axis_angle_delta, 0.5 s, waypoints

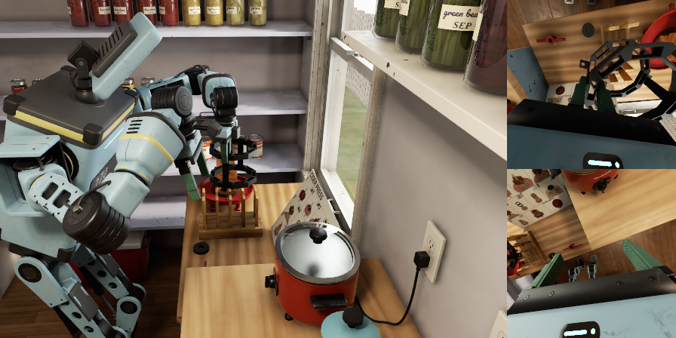R 443 -234 490, 26 0 -97, 0 -100 0, 110. L 452 159 366, -1 -3 -100, 20 98 -3, 19. Base. Camera 638 -1146 1004, -6 89 -46, 100 8 1

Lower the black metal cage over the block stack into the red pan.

right position: 0.0 0.0 0.0
left position: -3.0 18.9 0.1; rotation: 0.03 0.02 1.00 16.0; gripper: 1.0
base: 0.0 0.0 0.0
